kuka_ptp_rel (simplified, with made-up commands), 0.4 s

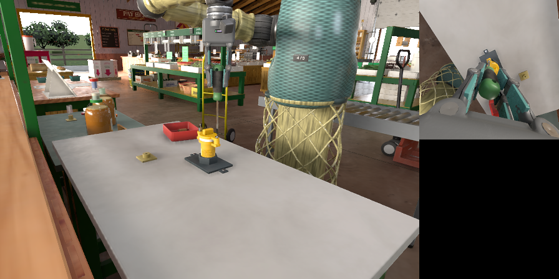R joints 102 40 82 104 -82 -87 40, 732 -113 259, 1 0 -100, 40 -91 0, 28. Torso joints 696. Camera 1374 209 331, -84 -45 -32, -48 88 2

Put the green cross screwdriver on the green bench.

PTP_REL {A1 0.94, A2 -0.07, A3 0.68, A4 -0.42, A5 1.05, A6 -1.12, A7 -0.27}
GRIP(15.1)
SET_torso({t1 0.8})
